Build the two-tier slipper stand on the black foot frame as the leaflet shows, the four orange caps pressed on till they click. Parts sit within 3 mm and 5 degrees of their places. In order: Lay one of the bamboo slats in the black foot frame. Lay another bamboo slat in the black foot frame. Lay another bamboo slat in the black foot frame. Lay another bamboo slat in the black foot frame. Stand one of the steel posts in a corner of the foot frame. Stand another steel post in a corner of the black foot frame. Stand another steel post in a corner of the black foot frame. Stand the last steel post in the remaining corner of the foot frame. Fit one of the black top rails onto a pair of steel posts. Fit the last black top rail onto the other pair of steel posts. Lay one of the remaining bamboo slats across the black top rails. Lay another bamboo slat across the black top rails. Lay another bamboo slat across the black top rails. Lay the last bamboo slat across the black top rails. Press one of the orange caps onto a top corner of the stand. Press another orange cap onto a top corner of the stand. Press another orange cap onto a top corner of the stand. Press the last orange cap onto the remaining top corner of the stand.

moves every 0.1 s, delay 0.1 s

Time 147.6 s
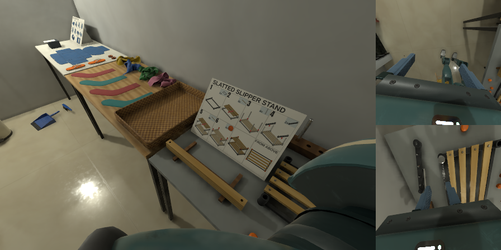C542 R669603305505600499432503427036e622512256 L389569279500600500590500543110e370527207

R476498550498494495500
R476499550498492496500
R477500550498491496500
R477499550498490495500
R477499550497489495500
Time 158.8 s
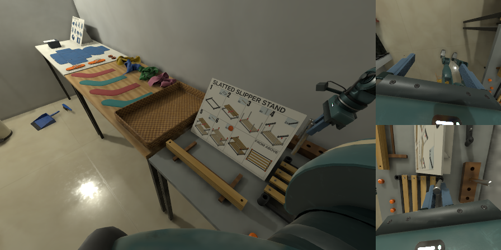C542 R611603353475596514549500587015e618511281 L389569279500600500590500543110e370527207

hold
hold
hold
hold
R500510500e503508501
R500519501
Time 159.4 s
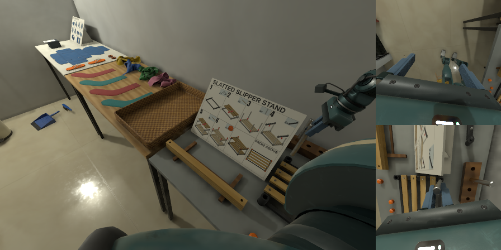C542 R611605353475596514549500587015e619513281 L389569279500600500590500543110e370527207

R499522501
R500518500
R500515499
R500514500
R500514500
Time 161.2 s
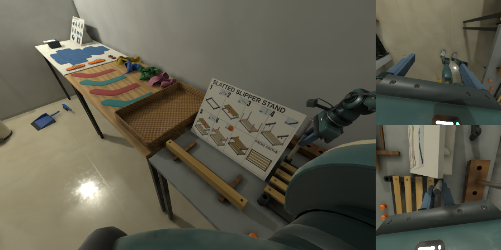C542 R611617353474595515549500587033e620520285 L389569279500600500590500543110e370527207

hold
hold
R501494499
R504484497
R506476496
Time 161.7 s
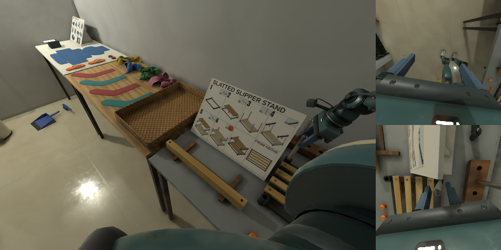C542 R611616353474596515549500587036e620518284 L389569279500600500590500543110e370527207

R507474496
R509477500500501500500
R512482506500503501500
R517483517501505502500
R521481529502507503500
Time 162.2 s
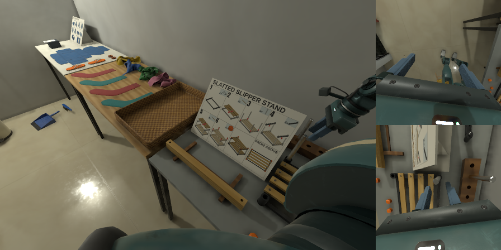C542 R616604353474595516552500586036e619514281 L389569279500600500590500543110e370527207

R517480540503508503500
R504481548504507503500
R488485549505506502500e500529521
R473488547505504502500
R462491542504502502500
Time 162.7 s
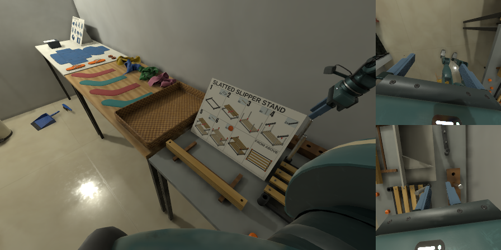C542 R618595375472593525562498579036e619527291 L389569279500600500590500543110e370527207

R458492537504502501500
R458491535503503501500e489566522
R459488534502504502500
R461486534502505502500
R472489527501506502500
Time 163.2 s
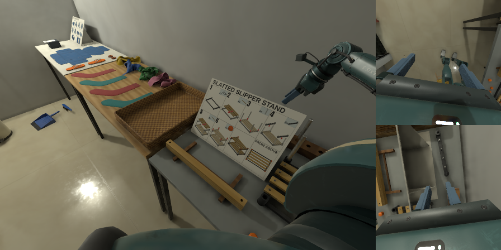C542 R597591393469590530566498575036e611554304 L389569279500600500590500543110e370527207

R488493516500505501500
R496497507500503501500
hold
R500501500
hold
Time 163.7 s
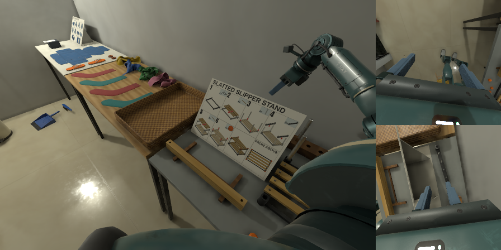C542 R592589399470590531571499571036e608556308 L389570279500600500590500543110e370527207

B501501496
B505505485
B512509469
B518514454
B523517441
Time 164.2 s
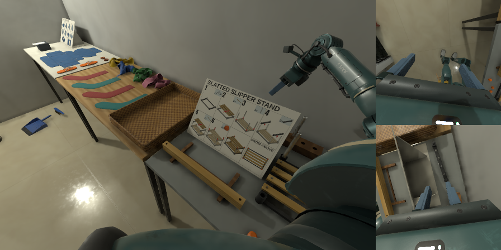C542 R592589399470590532570499571036e608556308 L389570279500600500590500543110e370527207

B526520432
B528521427
B528521427
B527520431
B524518439
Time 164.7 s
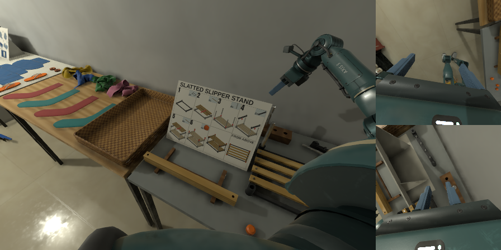C542 R592589399470590532570499571036e608556308 L389570279500600500590500543110e370527207

B519514450
B513510465
B507505482
hold
hold
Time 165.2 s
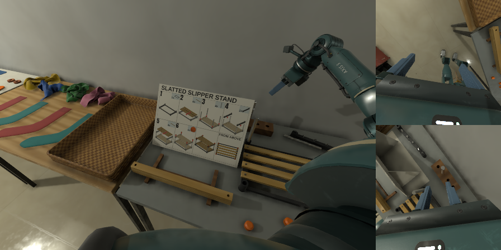C542 R592589399470590532570499571036e608556308 L389570279500600500590500543110e370527207

hold
hold
hold
R496503507500501501500
R492507515500503501500
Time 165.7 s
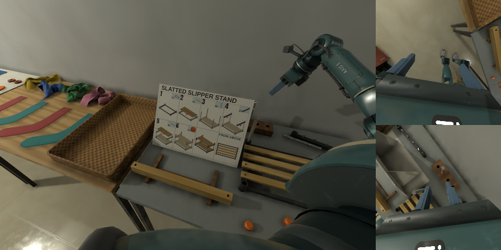C542 R592589400470590532571499571036e607556309 L389570279500600500590500543110e370527207

R488512525501504502500
R486515530502505502500
R486518529502504502500
R488519524502504501500
R493518515
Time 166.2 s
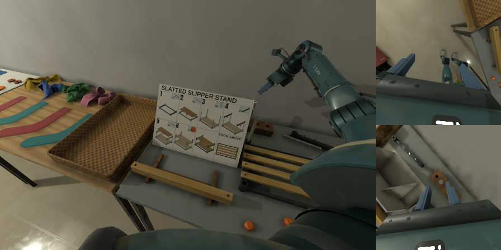C542 R585597413469588535575500566036e595560319 L389570279500600500590500543110e370527207

R497516506501501500500
R500512501
R501508500
R501504500
hold
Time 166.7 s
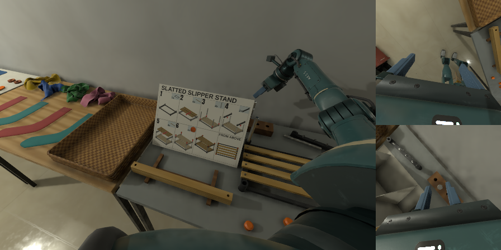C542 R584603414469588536576500565036e593562320 L389570279500600500590500543110e370527207

hold
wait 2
R500512500
R500525500500500501500
R500534500
R500534500
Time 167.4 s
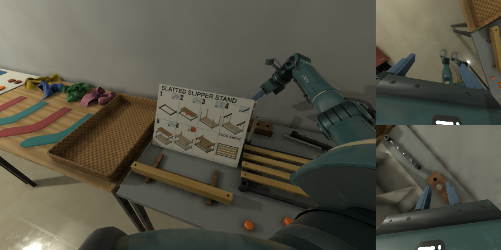C542 R584609414469588536576500565036e592564320 L389570279500600500590500543110e370527207

R500531499
R500526500
R500515500
hold
R500500500
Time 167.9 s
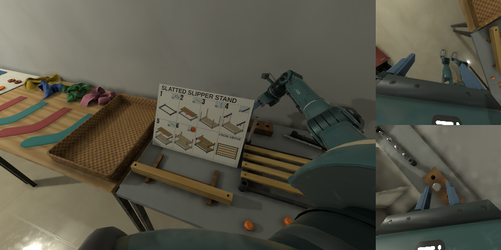C542 R584622414468588536576501565036e589568320 L389570279500600500590500543110e370527207

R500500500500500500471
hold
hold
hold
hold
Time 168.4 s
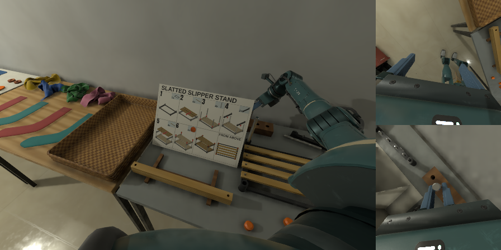C542 R584622414468588536576501565015e589568320 L389570279500600500590500543110e370527207

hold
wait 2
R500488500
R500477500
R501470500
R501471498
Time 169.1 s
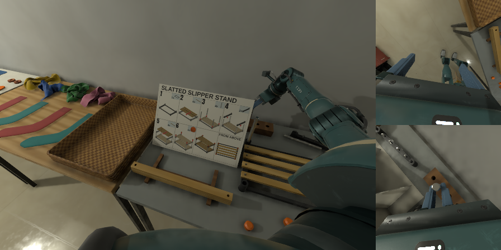C542 R584616414468588536576500565016e591565319 L389570279500600500590500543110e370527207

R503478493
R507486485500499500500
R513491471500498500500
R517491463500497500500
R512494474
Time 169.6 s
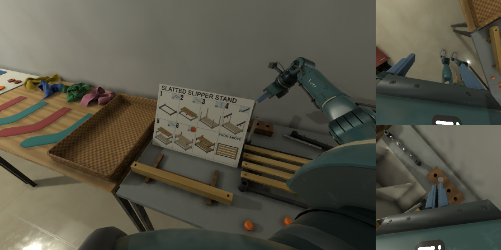C542 R588607406469588536575500566004e605563309 L389570279500600500590500543110e370527207

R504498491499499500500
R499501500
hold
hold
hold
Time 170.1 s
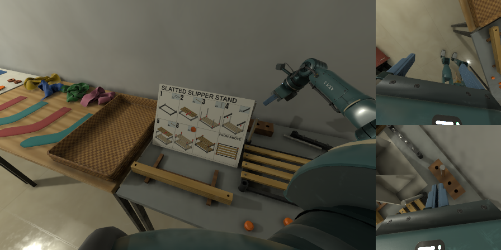C542 R590606401468588535574500567004e607562307 L389570279500600500590500543110e370527207

hold
hold
R497493506500501500532
R494487513
R491482521500502501500
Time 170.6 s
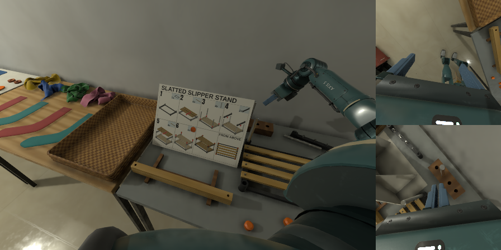C542 R589604403468588536575500566015e604562309 L389570279500600500590500543110e370527207

R490482525
R489488523500501500500
R490496518501501499500
R495507510
R499512505
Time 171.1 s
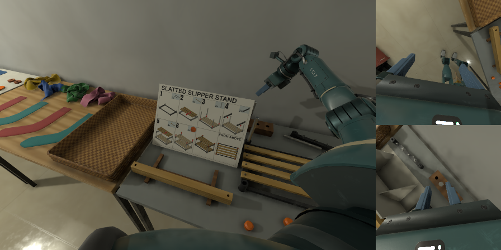C542 R584598413469588536576500565036e594560319 L389570279500600500590500543110e370527207

R500512501
R500509500
R500505500
hold
hold
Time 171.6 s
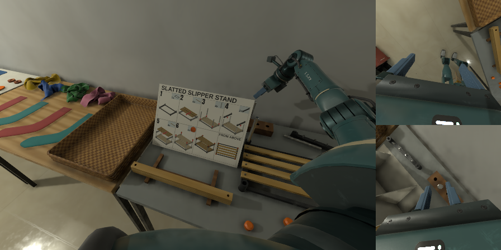C542 R584603414469588536576500565036e593562319 L389570279500600500590500543110e370527207

hold
hold
R500511501
R500524501
R500533501
R501534501
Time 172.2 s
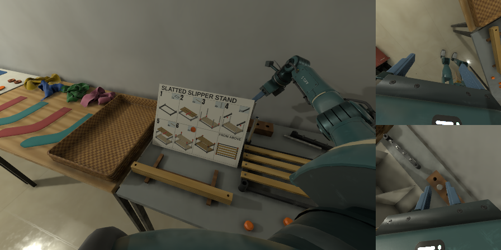C542 R584611414469588536576500565036e592564319 L389570279500600500590500543110e370527207

R500531500
R500526500
R500515500
hold
hold
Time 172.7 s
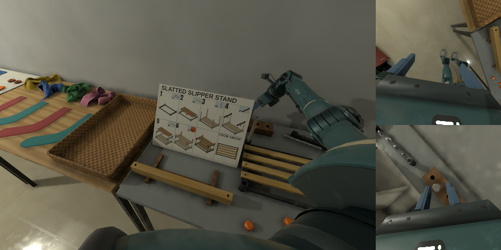C542 R584622414469588537576500565036e589567320 L389570279500600500590500543110e370527207

R500500500500500500471
R500500500
hold
hold
hold
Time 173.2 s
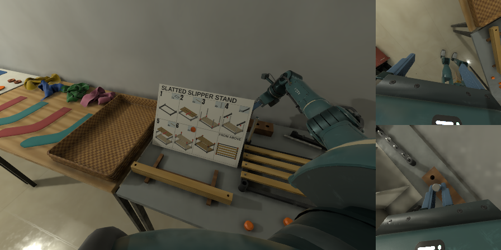C542 R584622414469588536576500565015e589567320 L389570279500600500590500543110e370527207

hold
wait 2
R500488500
R500477500
R500470500
R501471498
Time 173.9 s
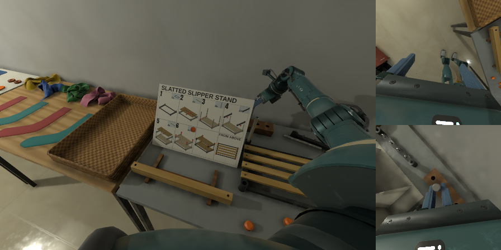C542 R584613414469588537576500565015e591565320 L389570279500600500590500543110e370527207

R504478493
R508486484499500501500
R514491471
R520491459498499501500
R523491451498497501500
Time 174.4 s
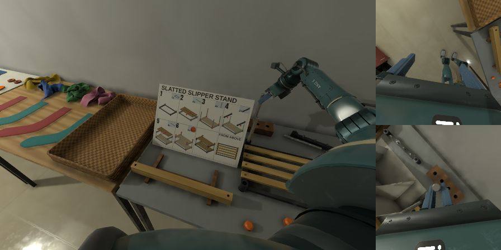C542 R590607403469588536576501565015e605562308 L389570279500600500590500543110e370527207

R523492449498496502500e545446458
R520494450498495501500e533419465 Le500499500
R520496452497495501500
R523497451498495501500
R526498449499494500500
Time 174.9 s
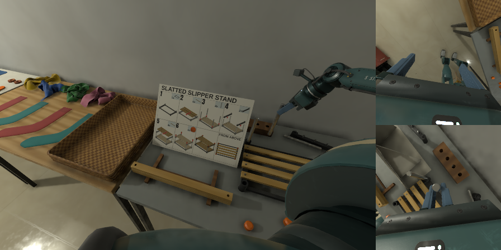C542 R601603379464588530570504571015e619528292 L389570279500600500590500543110e370527207

R528498446500492499500
R526498445500490500500
R526498446500490500500
R526499446500489499500
R526499446501489499500
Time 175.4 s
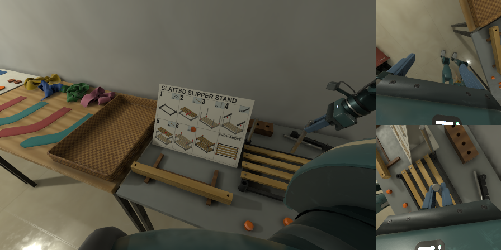C542 R614602351461589525557502582015e620512276 L389570279500600500590500543110e370527207

R526498447501490500500
R527498448501491500500
R528498449500491500500e501496469
R528497449500492500500
R529496449501493500500
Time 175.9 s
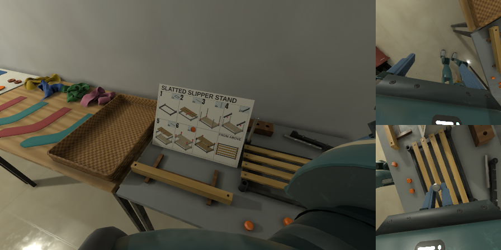C542 R629601321457588519542501591015e621509260 L389570279500600500590500543110e370527207

R529496449501493500500
R529496450500494500500
R527497453500495500500
R523499460500496500500e500505481
R517503471
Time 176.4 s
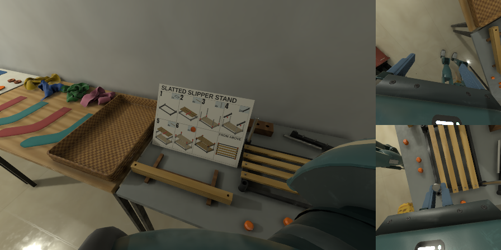C542 R642600299455588517534500594015e620509248 L389569279500600500590500543110e370527207

R510507484
R505510493
R501509498500499500500
R500506500
hold
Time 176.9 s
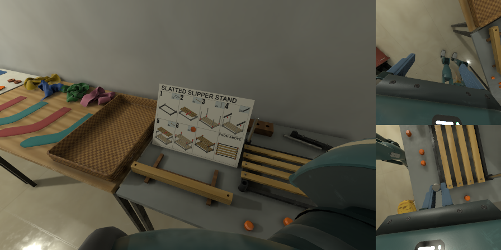C542 R645604294455588516533500594015e621512247 L389570279500600500590500543110e370527207

hold
hold
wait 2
R500508500
R501516499
R501519499
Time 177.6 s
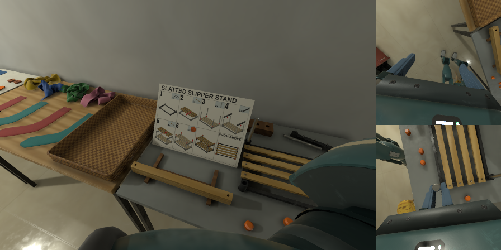C542 R645607294455588516533500594015e622514248 L389570279500600500590500543110e370527207

R501516499500500499500
R500514499
R499512500
R500511500
R500511500
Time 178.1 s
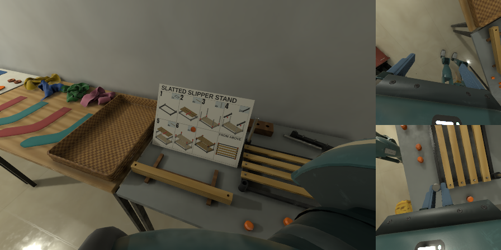C542 R645614294456588516533500594015e624518249 L389570279500600500590500543110e370527207

R500511500
R500510500
hold
hold
R500501500
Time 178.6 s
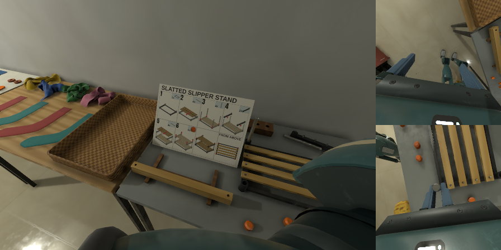C542 R645617294455588516533499594015e624520250 L389570279500600500590500543110e370527207

R500501500500500500500
hold
hold
R500501500500500500521
hold
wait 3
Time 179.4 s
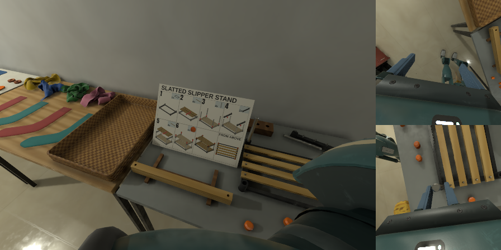C542 R645618294455588516533499594036e624520250 L389570279500600500590500543110e370527207

hold
R503495499
R508486498
R511478496
R512476495
